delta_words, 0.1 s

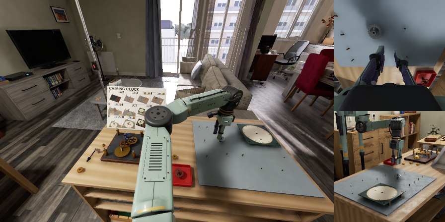R 289 494 505, -1 100 -1, -10 -1 -99, 26. Base. Camera 606, 0 56 83, 100 0 0

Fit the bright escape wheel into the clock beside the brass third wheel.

R right 41 down 7 away 32 tipaway 1 B500500500
